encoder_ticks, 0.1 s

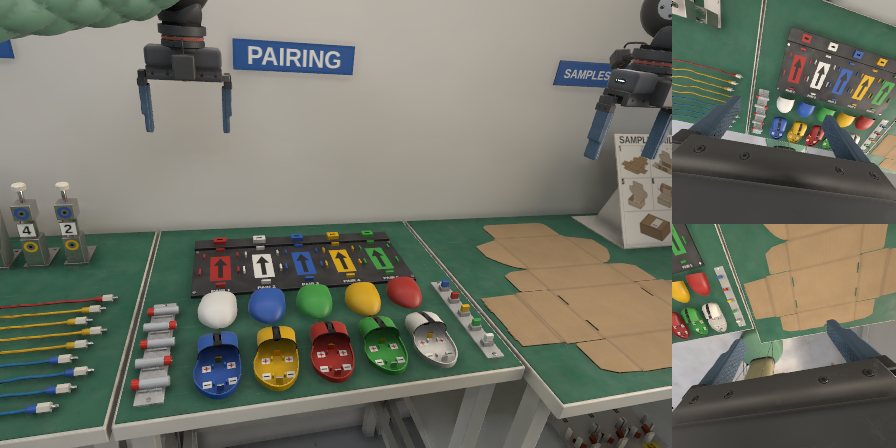R joints -16 126 25 111 124 -83 31, 645 -443 330, 0 1 -100, 0 -100 -1, 110. L joints 112 39 -98 83 106 -98 44, 876 230 307, 0 1 -100, 0 -100 -1, 110. Torso joints 529. Base. Camera 130 194 494, 85 -27 -45, -26 -96 8
1869,3481,2332,3308,3459,1108,2406,110,3326,2488,931,2990,3256,935,2548,110,529,0,0,2048

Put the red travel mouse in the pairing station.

1870,3485,2334,3311,3460,1108,2410,110,3326,2493,932,2992,3256,936,2546,110,529,7,-21,2048
